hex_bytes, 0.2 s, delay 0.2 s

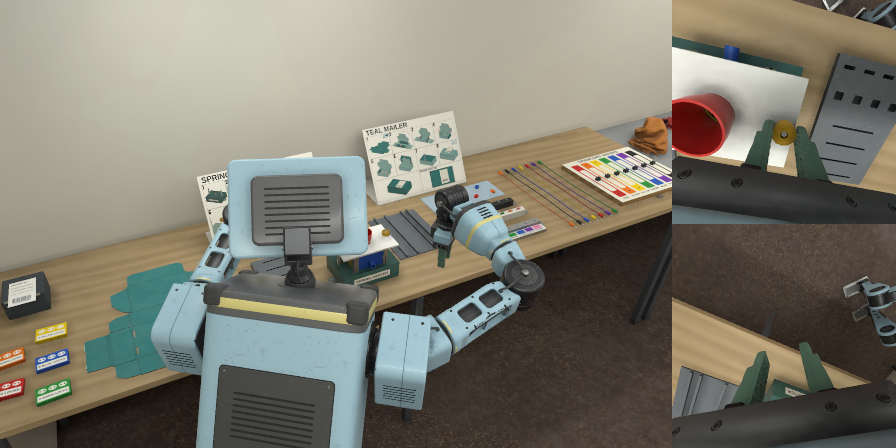R 306 1023 1248, 0 100 -1, -46 0 -89, 38. L -3 1058 1369, -2 100 -1, -92 -2 -40, 26. Base. Camera 2002, -1 58 81, 100 1 0

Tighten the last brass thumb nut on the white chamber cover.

800800800800800800A7E7FF7FF8047FA7E4D5DDD1800800800
